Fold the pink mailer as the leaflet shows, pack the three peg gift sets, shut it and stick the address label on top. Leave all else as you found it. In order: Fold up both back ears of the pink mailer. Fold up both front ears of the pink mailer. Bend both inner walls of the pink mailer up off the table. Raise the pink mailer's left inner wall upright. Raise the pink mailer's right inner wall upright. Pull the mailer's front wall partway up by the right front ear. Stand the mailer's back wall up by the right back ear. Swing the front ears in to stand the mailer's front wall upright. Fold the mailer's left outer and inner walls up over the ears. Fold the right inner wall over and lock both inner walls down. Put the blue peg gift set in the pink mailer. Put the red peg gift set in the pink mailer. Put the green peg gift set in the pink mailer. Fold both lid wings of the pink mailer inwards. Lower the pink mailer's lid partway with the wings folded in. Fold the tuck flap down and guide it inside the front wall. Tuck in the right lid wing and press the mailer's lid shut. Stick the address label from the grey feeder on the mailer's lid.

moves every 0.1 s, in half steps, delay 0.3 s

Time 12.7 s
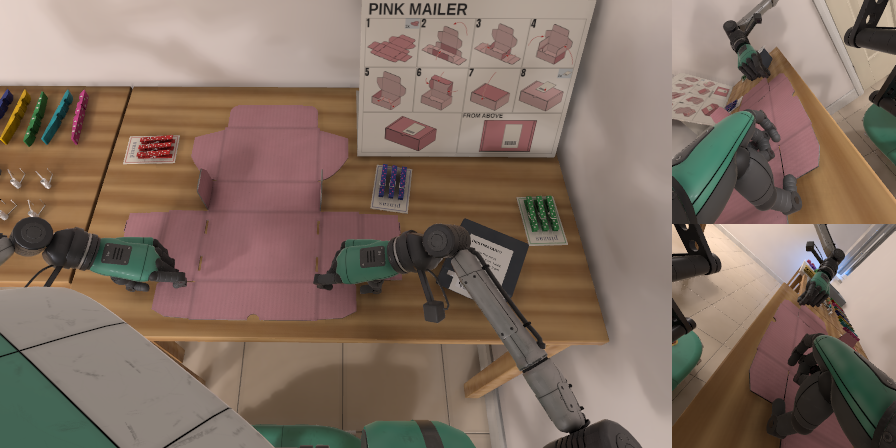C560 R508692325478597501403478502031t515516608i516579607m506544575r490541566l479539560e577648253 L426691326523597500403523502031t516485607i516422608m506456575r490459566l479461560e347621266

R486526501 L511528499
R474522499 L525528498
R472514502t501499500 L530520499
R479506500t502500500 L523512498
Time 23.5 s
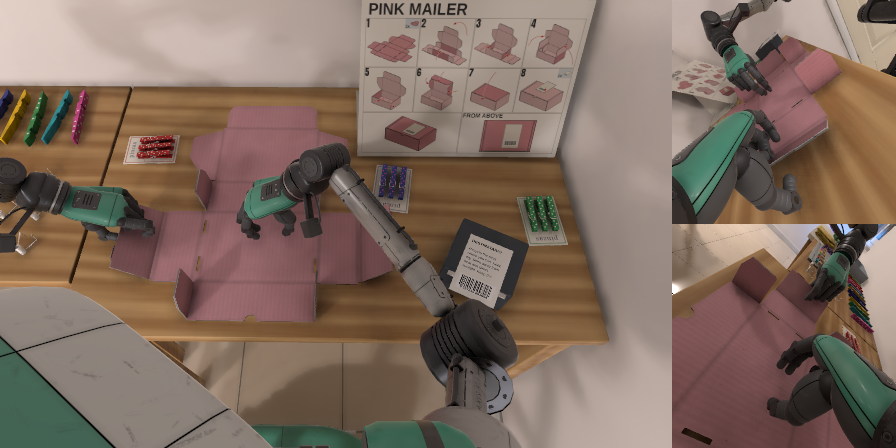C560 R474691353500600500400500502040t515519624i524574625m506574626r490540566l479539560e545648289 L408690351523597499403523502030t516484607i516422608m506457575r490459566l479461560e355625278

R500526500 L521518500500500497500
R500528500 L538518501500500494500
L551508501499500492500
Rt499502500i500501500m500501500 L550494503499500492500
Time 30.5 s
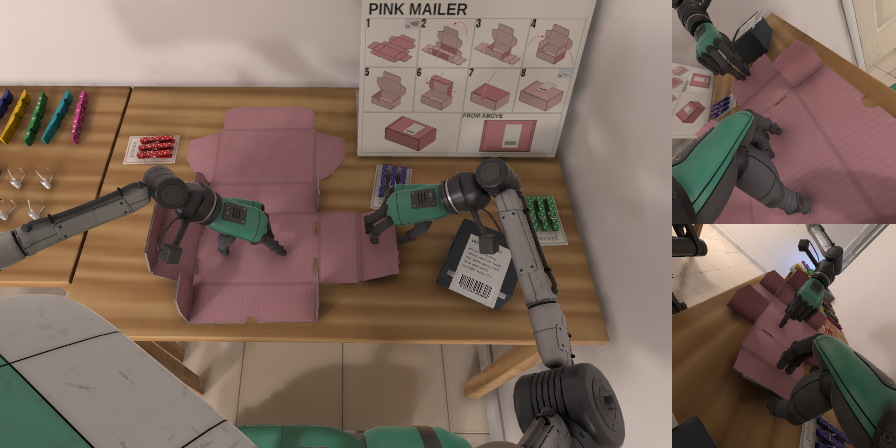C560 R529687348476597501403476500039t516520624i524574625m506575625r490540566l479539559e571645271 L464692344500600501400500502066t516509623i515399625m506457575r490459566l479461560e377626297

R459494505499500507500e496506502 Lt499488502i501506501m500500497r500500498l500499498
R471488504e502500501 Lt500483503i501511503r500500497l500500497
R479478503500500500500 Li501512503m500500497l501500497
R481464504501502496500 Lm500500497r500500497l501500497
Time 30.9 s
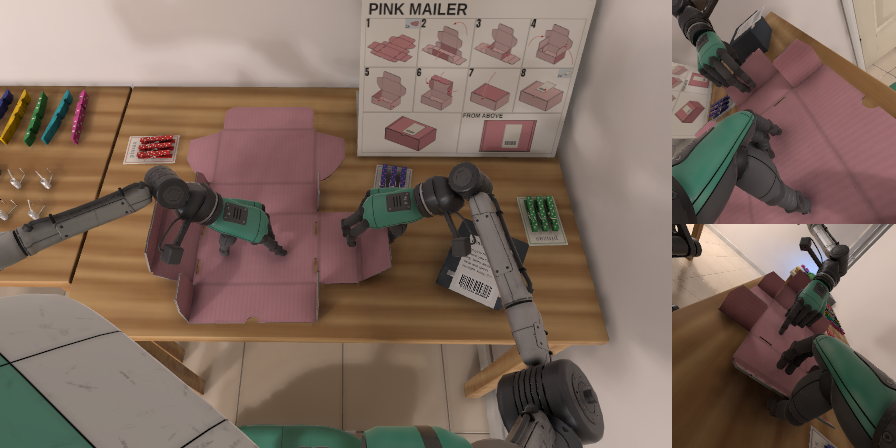C560 R516689348472596500404472499040t515519624i524574625m506575625r490540566l479539559e567648272 L464692344499600501400499502065t516509624i514400625m506456574r490459566l479461560e377626298

R476456503499502492500 Lt499482503m500500497r500500497
R468452504498500490500t500503500 Lt499481503i500513503m500500497l500500498
R462454505498500490500 Lt499480503m500500497r500500497l500500498
R455458504501500490500t500504500 Li500514503m500500497l500500498
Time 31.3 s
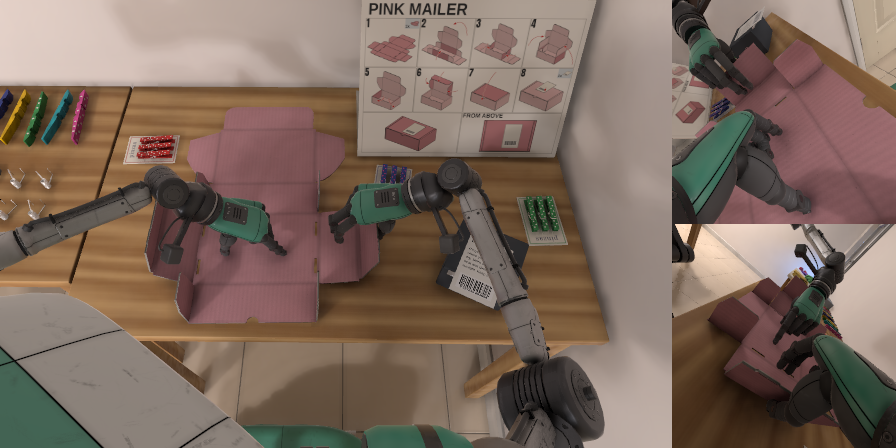C560 R512683348473596501404473500042t515517625i524574625m506575625r490540566l479539559e568647273 L464692345500600501400500502065t516509624i515401626m506456570r490460562l479461556e377627298

R449462504500500487500t500505499 Lm500500497r500499497l500499498
R442466503500500487500t501507499 Lm500500497l500499498
R438474502499500489500 Lm500500497r499499498
R439484504498500490500t501508499 Lm500499498r499499498l500499499
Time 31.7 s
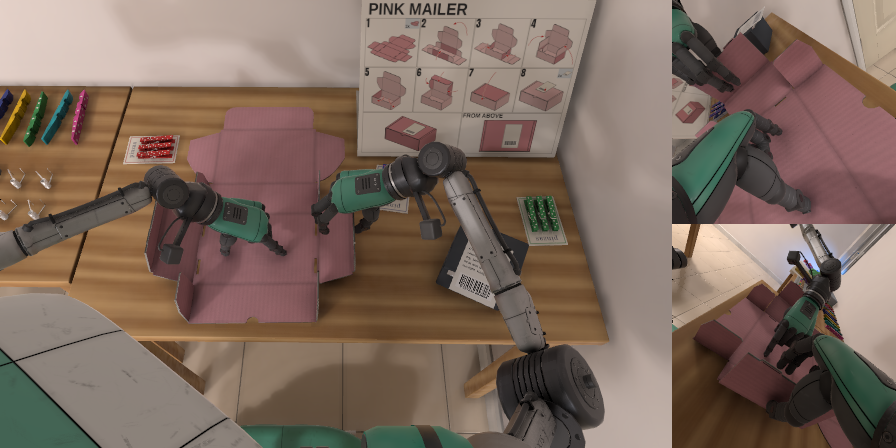C560 R504674348481598501402481500044t515515625i524574625m506575625r490540566l479539559e566645278 L464692344500600501400500503064t516508624i514401626m506456567r490460559l479461554e377626298

R444492505t501509499 Ll500499499
R466488506
R499476504t502509499
R520464504500500503500t502509499
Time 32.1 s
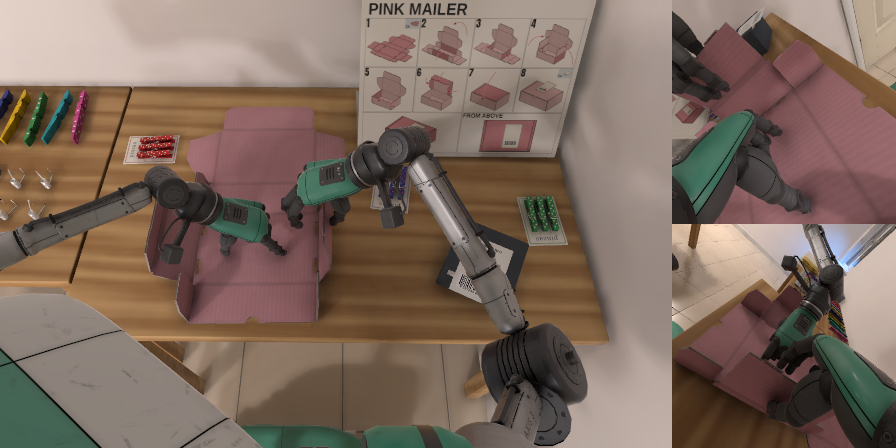C560 R492669348489599500401489500043t514516624i524574625m506575625r490540566l479539559e561644284 L464692344500600501400500503065t516508624i514402626m506456563r490458557l478459552e377626298

R524462502
R517476486503500500500
R512502461508500496500t500501500
R508530431514502493500t500499501
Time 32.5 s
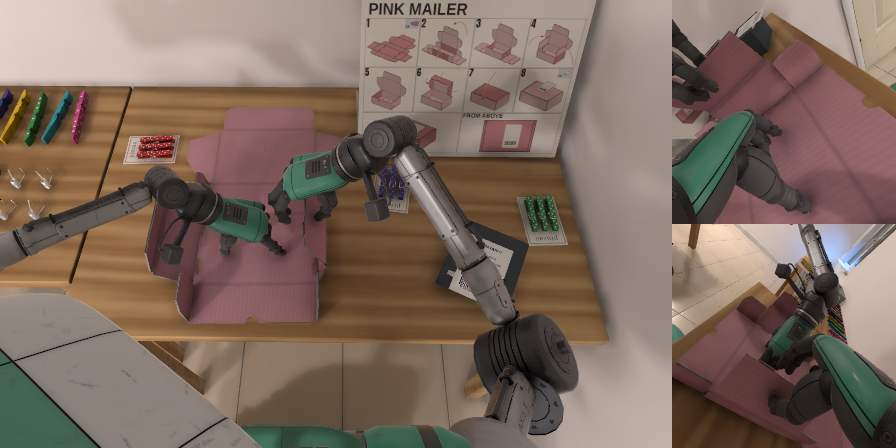C560 R492663348488599501401488500035t516524624i524574625m506575625r490540566l479539559e562642284 L464692344500600501400500503065t516508624i514402626m506455563r490458556l478459551e377626298

R508548407518502491500t499497501
R507560399521502491500t499497501
R508566404519500493500t499497500
R504564427514500496500t500497500
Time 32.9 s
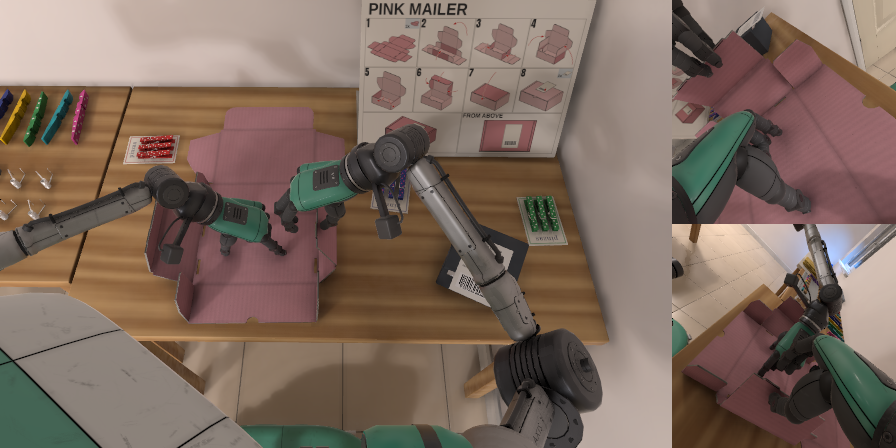C560 R494663340490599507400490499035t516525624i524574625m506575625r490540566l479539559e568643278 L464692344500600501400500503065t516508624i514402626m506455563r490458556l478459551e377626298

R501562462
R499558489
R500554500498500499500
R500540503
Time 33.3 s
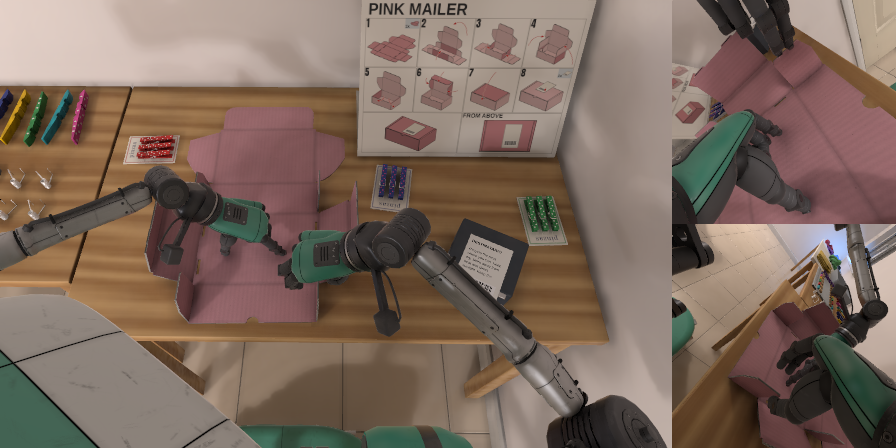C560 R495676320496598521400496499039t515520624i524574625m506575625r490540566l479539559e580643256 L464692344500600501400500503065t516508624i514402626m506455563r490458556l478459551e377627298

R500520506
R500508506
hold
hold
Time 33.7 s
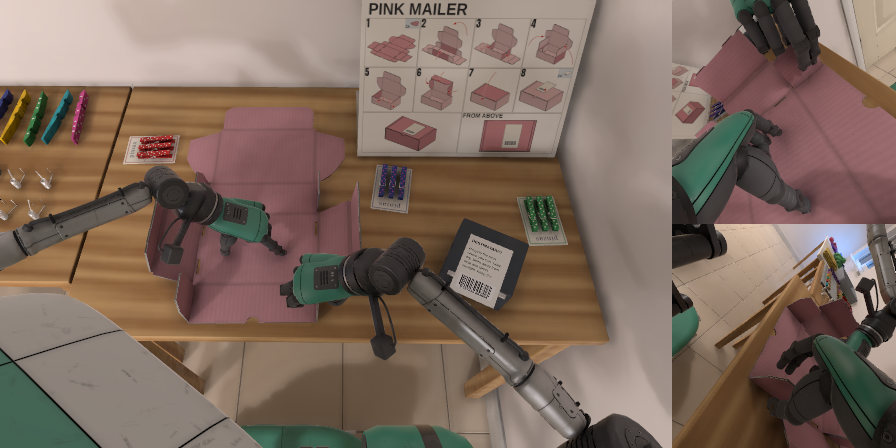C560 R495684319497598521400497499040t515520625i524574625m506575625r490540566l479539559e580644254 L464692344500600501400500503065t516508624i514402626m506455563r490458556l478459551e377626298

hold
hold
R501504508
hold
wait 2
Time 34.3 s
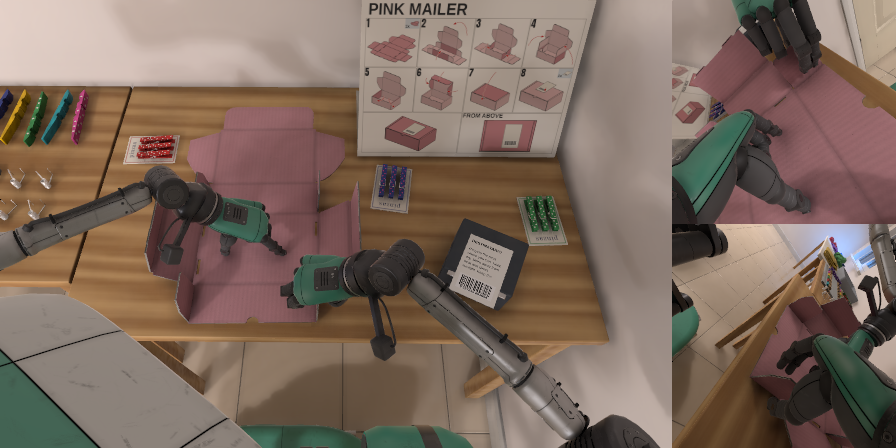C560 R496685319497598521400497499040t515520625i524574625m506575625r490540566l479539559e579644254 L464692344500600501400500503065t516508624i514402626m506455563r490458556l478459551e377626298

R499500507t500504500i500497500m500497500
R498498509t500506500i500495500m500495500
R496500507m500495500
Rt500505500i500496500m500495500
Rt500504500i500496500m500495500
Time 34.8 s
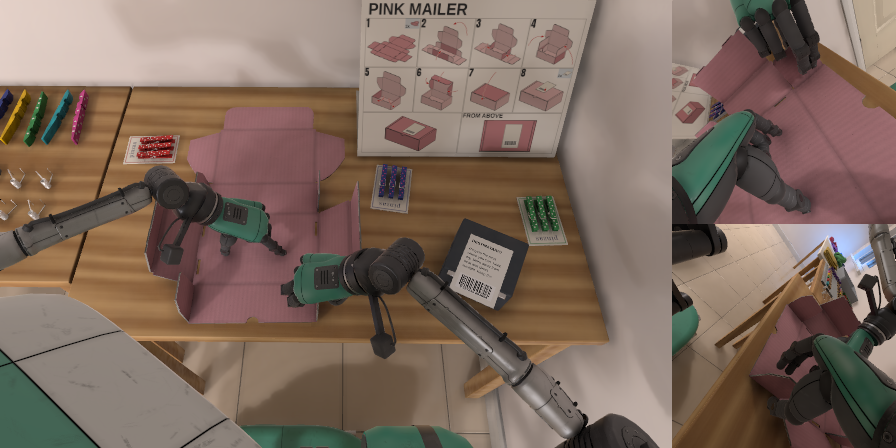C560 R495685320497598521400497499035t515522625i524572625m506572625r490540566l479539559e579645255 L464692344500600501400500503065t516508624i514402626m506455563r490458556l478459551e377626298

Rt500504500i500496500m500495500
Rt500505500i500496500m500495500
Rt500505500i500496500m500495500
Rt500504500i500496500m500495500
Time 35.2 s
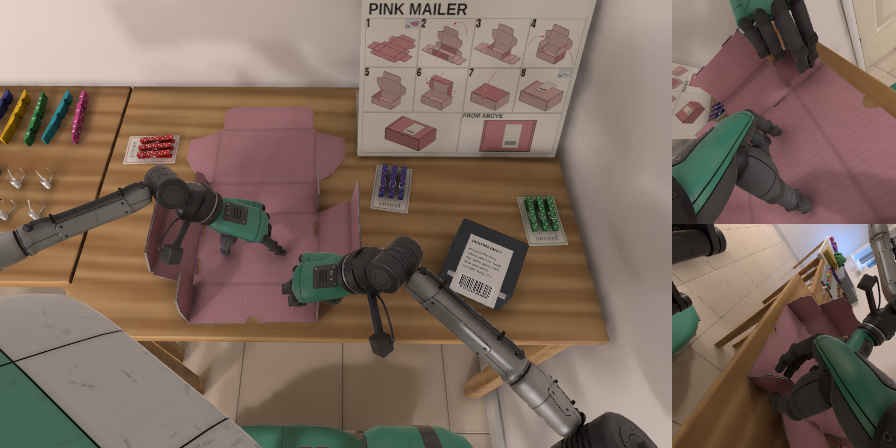C560 R495685320497598521400497499023t515528625i524566625m506566625r490540566l479539559e579645255 L464692344500600501400500503065t516508624i514402626m506455563r490458556l478459551e377626298

Rt500505500i500495500m500495500
Rt500505500i500495500m500495500
Rt500505500i500495500m500495500
Rt500505500i500495500m500495500
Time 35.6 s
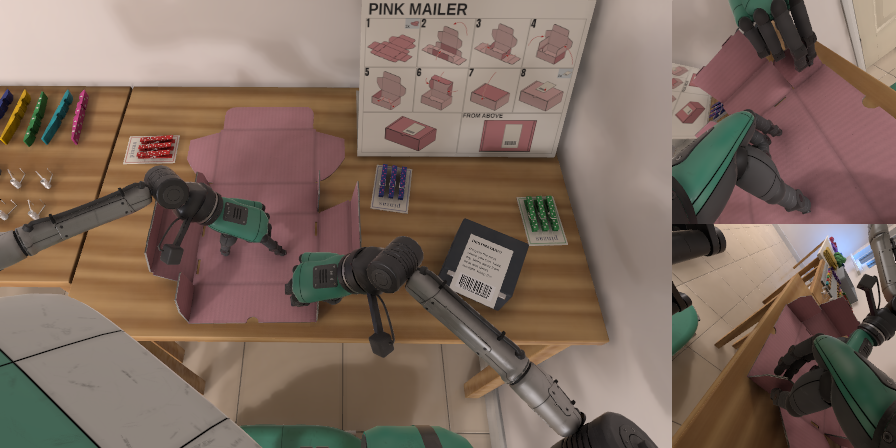C560 R495685320497598521400497499014t515533625i524562625m506561625r490540566l479539559e579645255 L464692344500600501400500503065t516508624i514402626m506455563r490458556l478459551e377626298

Rt500505500i500495500m500495500
Rt500505500i500495500m500495500
R500502506497500500500t500500499i500495500m500499500
R500496513492500501500t501511496i499496498m499495497r500500499l500500499
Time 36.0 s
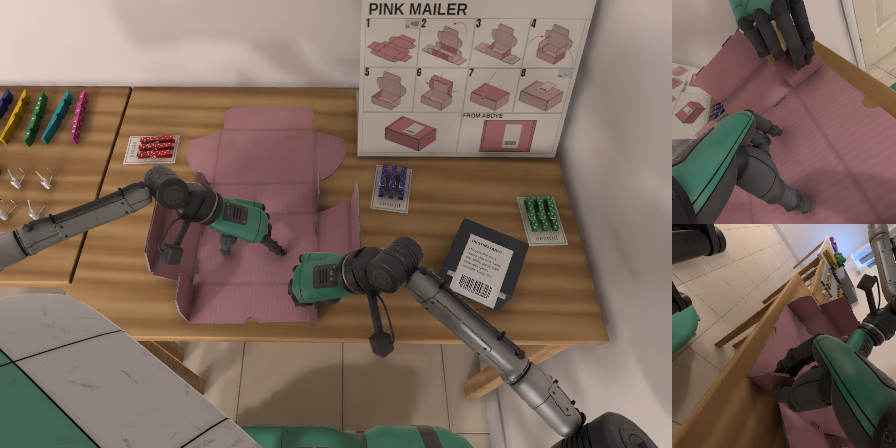C560 R495685320497598521400497499003t515538625i524556625m506555626r490540566l479539559e579645255 L464692344500600501400500503065t516508624i514402626m506455563r490458556l478459551e377626298

R498490521484500500500t502521491i498493496m499491494r500500497l500500497
R497486531477500499500t503528487i497490494m499488493l501500497
R497484537472500500500t502526488r500500497
R498486546466500500500t502525489r500500497l501501498
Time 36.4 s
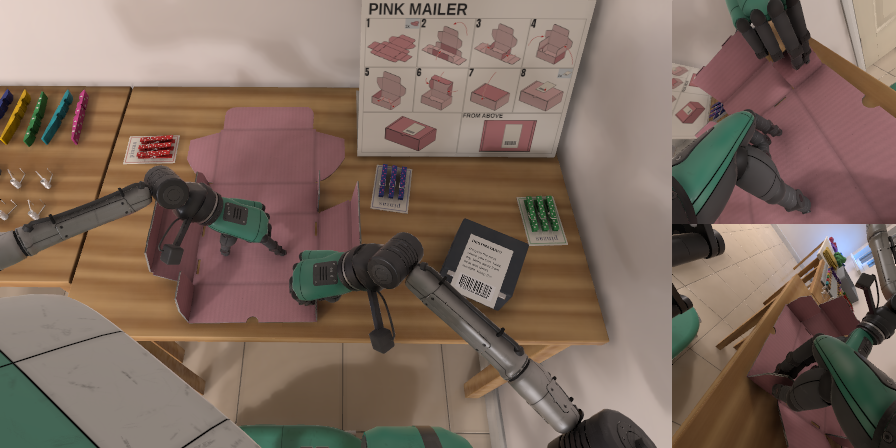C560 R495684321496599516400497499000t516540624i524553625m506553625r490540565l479539558e577646258 L464692344500600501400500503065t516508624i514402626m506455563r490458556l478459551e377627298

R499488554463500500500l501500498
R498494564462500499500r500500497l500500498
R500502568463500500500t501524489m498487492r500500497l500500498
R500510565476500501500
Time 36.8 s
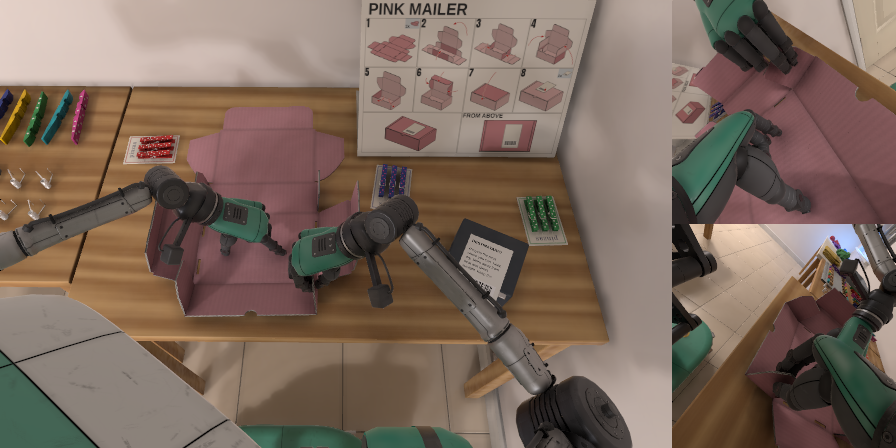C560 R495682327496600493400496500000t516541624i523553625m507554626r490540561l479540555e570647269 L464692344500600501400500502064t516508624i514402626m506455563r490458556l478459551e377626298

R499520560i498490496r500501497l500501498
R499530554
R500534547
R500526531m496486491r500501499l500501499
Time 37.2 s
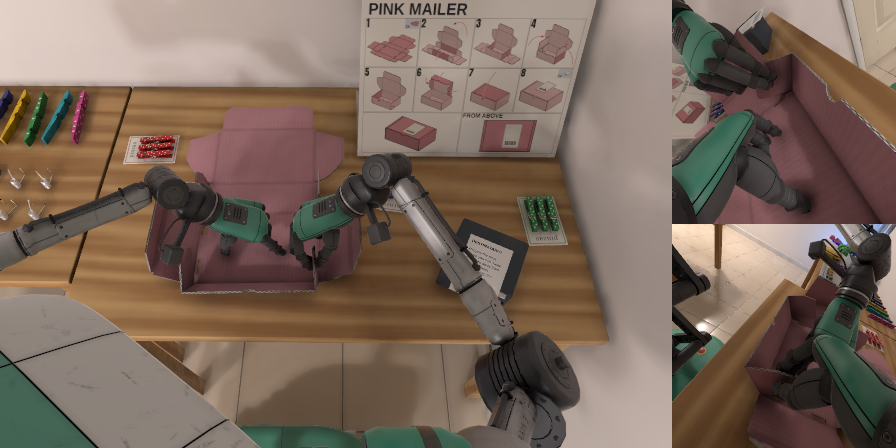C560 R494683337496597475400496500000t517541624i524553624m509554626r490540559l479540553e560647281 L464692344500600501400500502064t515508624i514402626m506455563r490458556l478459551e377626298

hold
hold
Ri497491496m495485491r499501499l500501499
Rt499518492i498493497m496488493
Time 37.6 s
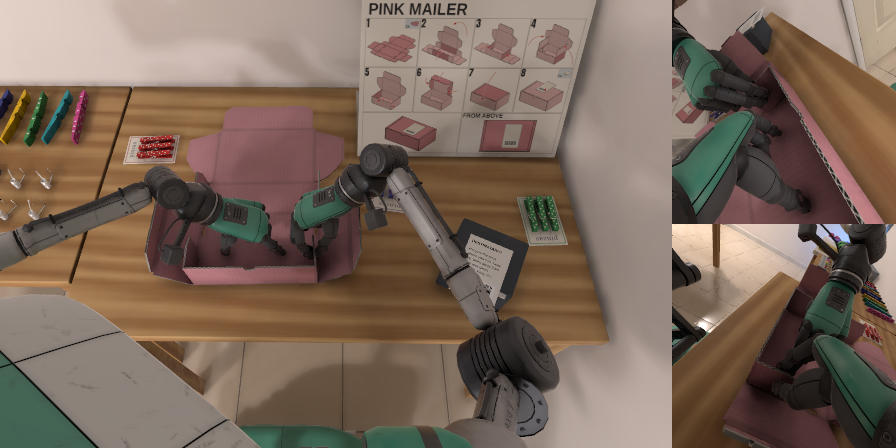C560 R494686342496597475400496500000t517541624i524553625m510554626r490541557l478541552e556647284 L464692344500600501400500502064t515508624i514402626m506455563r490458556l478459551e377626298

R501504511t500506498i499498499m498496498r500501500
R501500511t500499500i501500500m500501500r501499501l500499501
R501496511t500499500i500501500m501501500
R501490511t499499500i500502500m501502500
R501478517t499498500i500503500m501503500
R501462524t499495500i500506500m500507500r500500501l501500501
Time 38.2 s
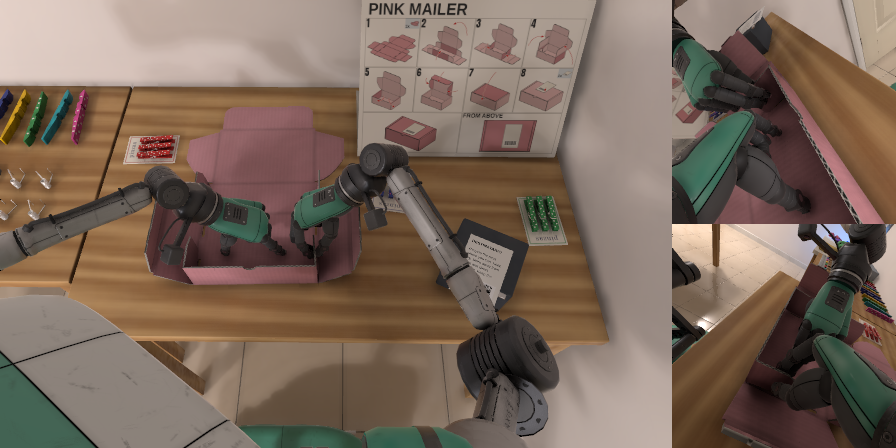C560 R494686342496597476400496500000t518539624i524554625m509555626r491542557l478541551e556646285 L464692344500600501400500502064t516508624i514402626m506455563r490458556l478459551e377626298

R500448537t499489500i501511501m499511500r499500503
R500444552501500498500t499487500i500512501m499511500r499499503l501498505
R501460579508498496500t499490500m498508499r499501505
R500484602514498496500t499495500i499504500m497503500r500499505l500499503
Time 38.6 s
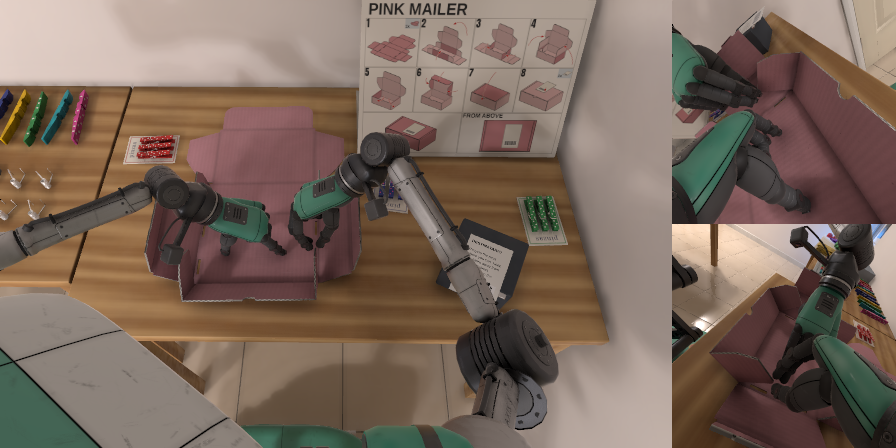C560 R494680346496597476400496501008t517536624i524559625m510560626r491541558l478541552e555644288 L464692344500600501400500502064t516508624i514402626m506455563r490458556l478459551e377626298

R500506608514500496500r500500504l500500502
R500518599514500496500r500499503l500500502
R500536571r500500502
R501552543507500498500l500500502
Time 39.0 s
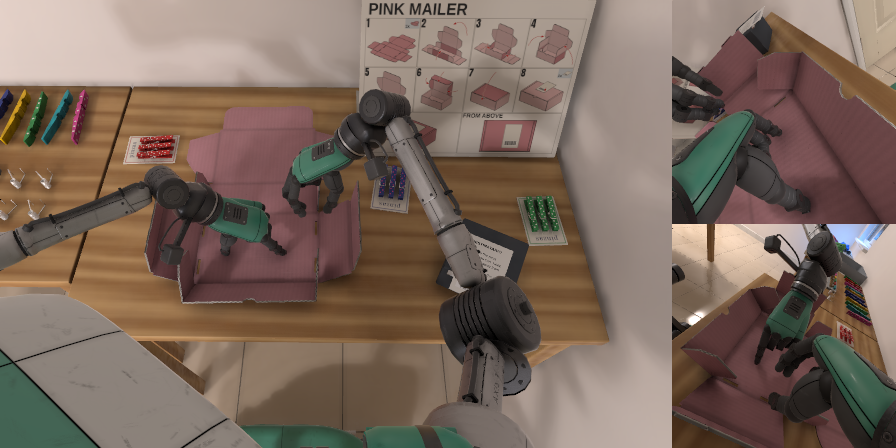C560 R495673362498598482400498499029t516525624i524569626m507569625r490540563l479539557e545635299 L464692344500600501400500502064t516508624i514402626m506455563r490458556l478459551e377626298

R500558521
R500550513
R501532508
hold
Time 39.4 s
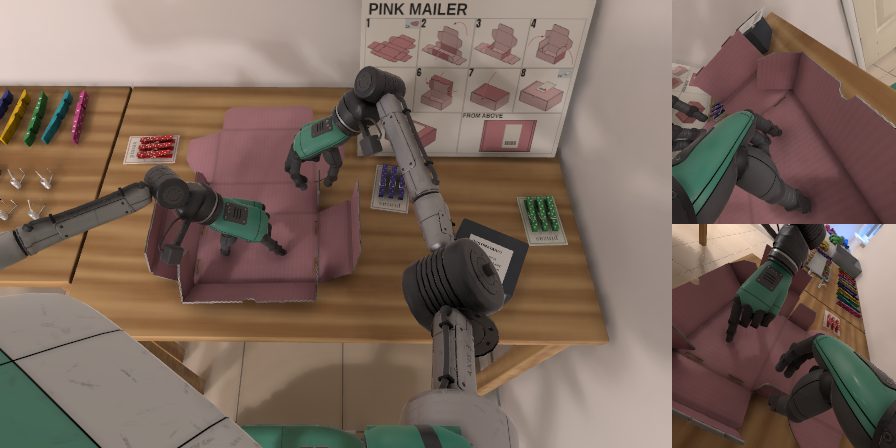C560 R495678373500599487400500499030t515525624i524569626m506569626r490540566l478539559e537630304 L464692345500600501400500502064t516508624i514402626m506455563r490458556l478459551e377626298

hold
hold
R500506506t500505500i500495500m500494500
hold
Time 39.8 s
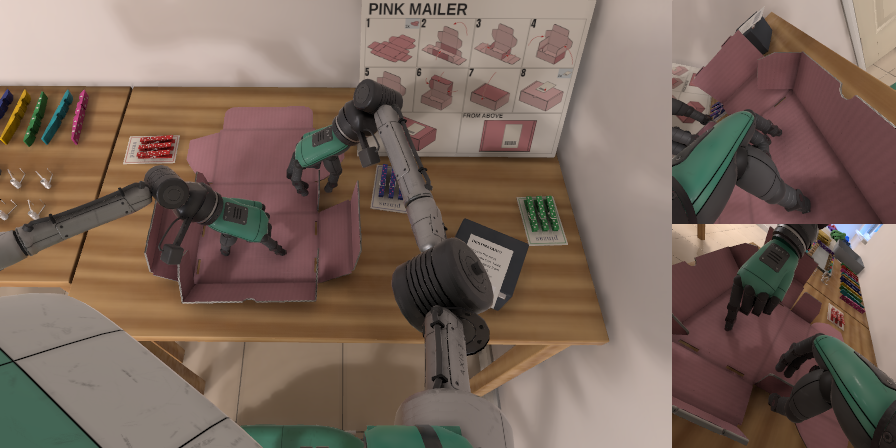C560 R495684374500599488400500499030t515525624i524569626m506569626r490540566l478539559e535631304 L464692344500600501400500502064t516508624i514402626m506455563r490458556l478459551e377626298

R499506507t500505500i500494500m500494500
Rt500505500i500494500m500494500
Ri500494500m500494500
Rt499504500i500494500m500494500
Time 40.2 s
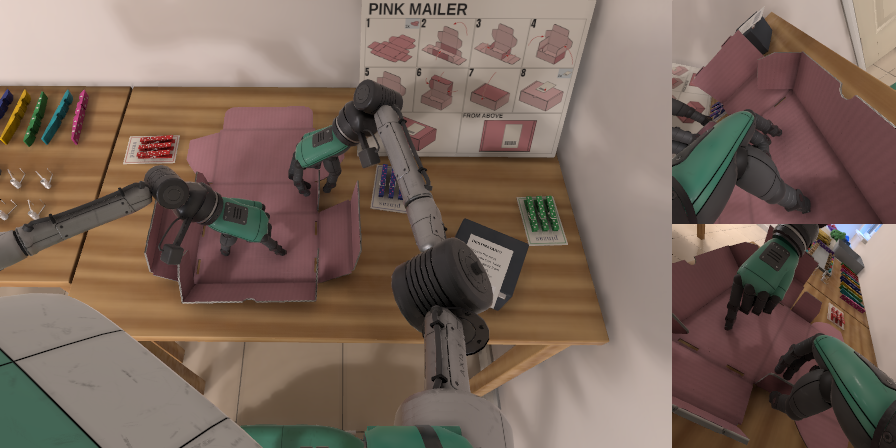C560 R495685374500599488400500499021t515529624i524565626m506564626r490540566l478539559e535631304 L464692344500600501400500502064t516508624i514402626m506455563r490458556l478459551e377626298

Rt499505500i500494500m500494499
Rt500505500i500494500m500494500
Rt500505500i500494500m500494500
Rt500505500i500495500m500496500
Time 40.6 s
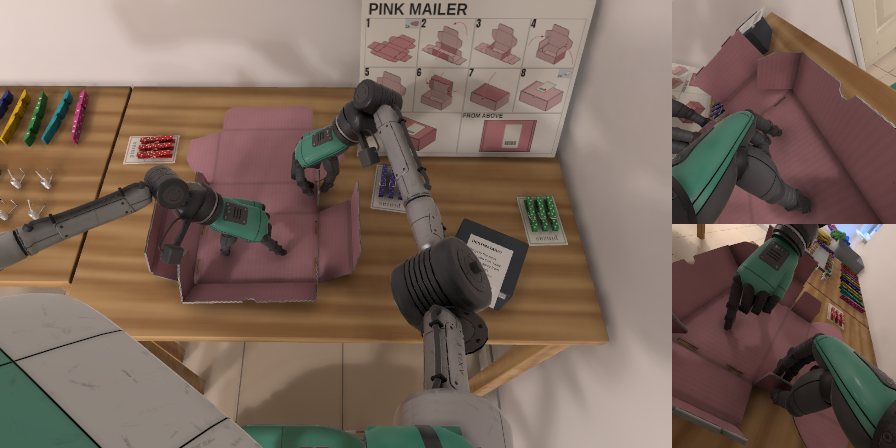C560 R495685374500599488400500499008t515534625i524557626m506556626r490540566l478539559e534630304 L464692344500600501400500502064t516508624i514402626m506455563r490458556l478459551e377626298

Rt500501499i500498499m500498499
R500504503500500500500t501510496i498495497m499495496r500500499l501500499
R497500497513500500500t502520492i497490495m499491494r500500497l501500497
R495496488526500501500t503527488i497489494m499489493e566544459
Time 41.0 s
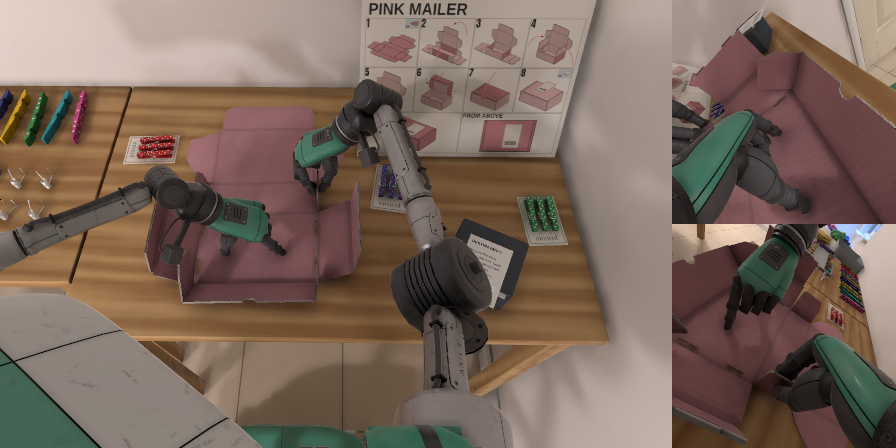C560 R495685374500599488400500499001t515537625i524553626m506552626r490540566l478539559e535630304 L464692344500600501400500502064t516508624i514402626m506455563r490458556l478459551e377626298

R494494479536500501500m499489494r500500497e583550445
R496494473541500501500t504524489r500500497l501500498e580548437
R497498469548500502500l501501498e579548425
R497502466556500502500r500500497l500501498
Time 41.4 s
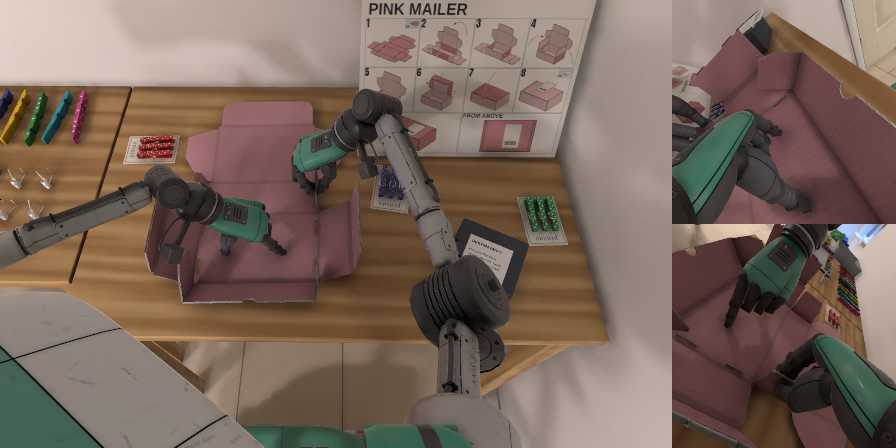C560 R494684373501600500400501499000t515539624i523551625m506551625r490540563l479539557e541635300 L464692345500600501400500503064t516508624i514402626m506455563r490458556l478459551e377626298

R495508462558500502500r500500497l500500498
R495512459556500502500
R497516461540500502500m502488494r500501497l500501498
R498520465523500501500
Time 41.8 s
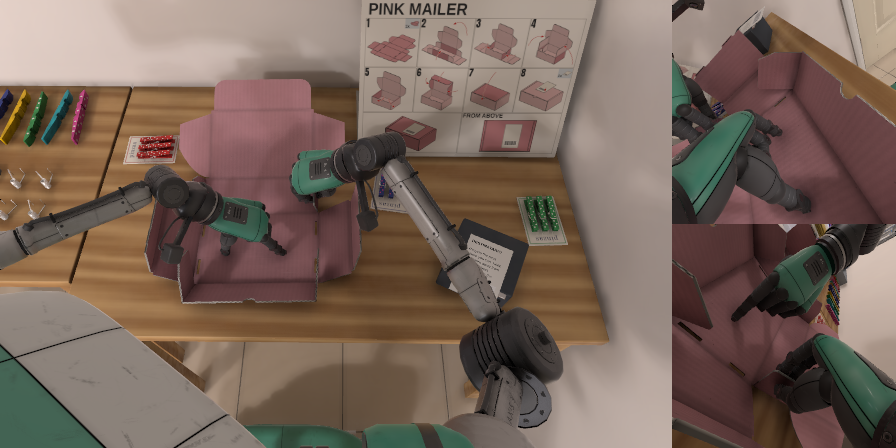C560 R494683369500593536400500499000t513539624i523551625m503551625r490540560l479540554e557644286 L464692345500600501400500503064t516508624i514402626m506455563r490458556l478459551e377626298

R499524470506500500500
R499528476493500499500i497488495m496489494r500501499l500501499
R500534479484500500500
R500538482483498499500
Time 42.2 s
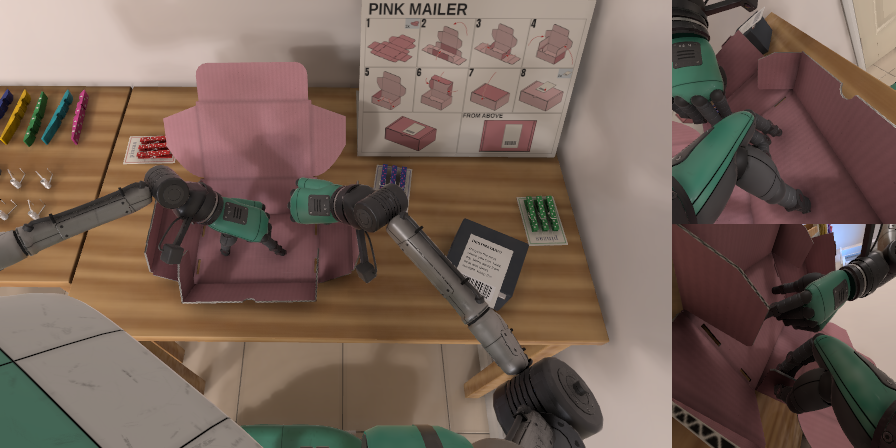C560 R493684361499580559400500500000t513539623i523552625m509551625r490541557l479541552e567649270 L464692345500600501400500503064t516508624i514402626m506455563r490458556l478459551e377626298

R500544484483498499500t508524490r499501499
R502544488
R501536496i497486493r499501499
L491534498
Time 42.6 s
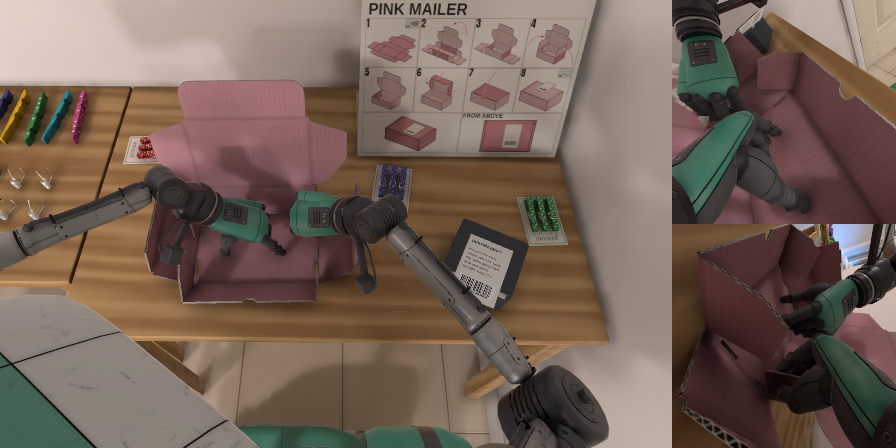C560 R493689357499585553400500499000t513539623i524553626m503551624r490542557l478542551e568650269 L464692344500600501400500502064t515508624i514402626m506455563r490458556l478459551e377626298

L488510498497498503500
L484482497
R502520501494500498500 L484456497499496502500
L488438498500496500500r500499499l500499500e479466498
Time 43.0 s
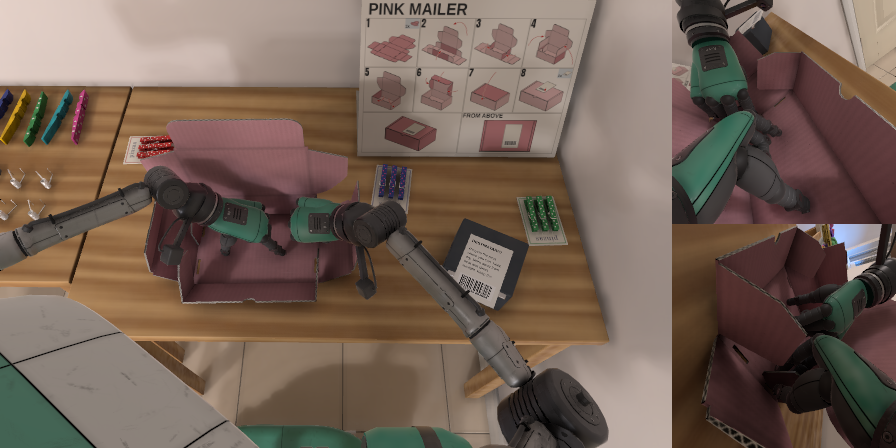C560 R493691356499585552400499499000t514539624i526552625m503550624r490542556l478542551e568650268 L464692344499600501400499502059t514504625i513404626m506455563r490458556l478459551e376626297

L494454498t500499500i501499500m500499499
Ri494486494m502492496r500501500 Lt500517498i500484497m500501511r500502510l501502508
Lt500513498i500486497
Lt500506499i500494499m500501508r500501507l501502506
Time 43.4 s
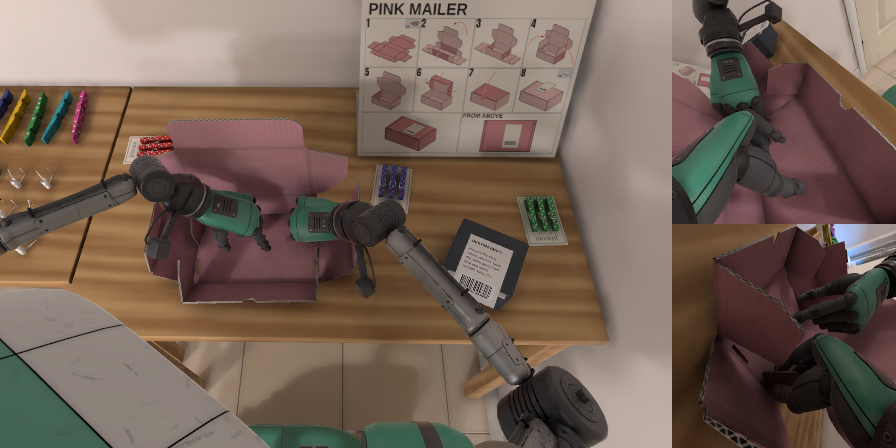C560 R493691356499586552400500499000t515539624i526552625m503550624r490543556l478542551e568650268 L461683343498600501400498500038t515489627i515416629m506455563r490458556l478458551e373623297

Rt505527488i496484492m501490495 Lt500505498i500495498m500500503r500500503l500501503
R502518501t506528487i497483492 L497496500t500499499i500502499m500500501
Rt506529486 L494488498t500496498i500507497l500500501
Ri493483491m497491495 L491478492t500490493i500511494
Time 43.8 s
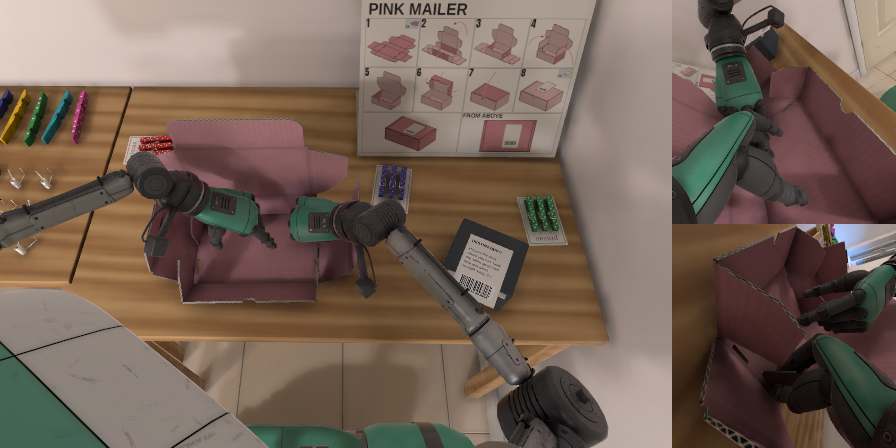C560 R493691356499586551400500499000t514539624i523552625m505550624r490543556l478542551e568650268 L461682343498600500400498500054t515500626i515404627m506457573r490460565l479461559e372621297

Ri497484492 L488472487t500489488i500512488
L483466483500500497500t501488485i501510487
L481464479501500496500t501489497i501509498m500500499r500500499l500500499
L481464473502500491500t500500499i500499498m500500501r500499500l501500500
